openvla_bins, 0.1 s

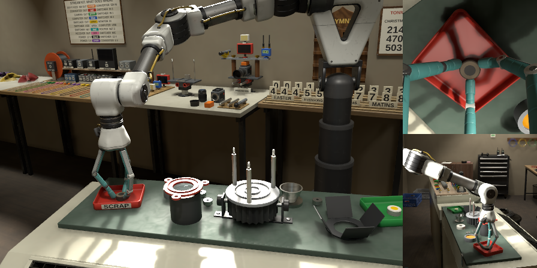R -227 170 1067, 5 95 32, 96 -13 23, 26, tips 0 -20 199, 18 10 199, -16 10 199. Base. Camera 1364, -5 -95 -32

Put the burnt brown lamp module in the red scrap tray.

128 128 128 128 128 128 39 128 126 128 130 130 128 126 129 128 128 128 128
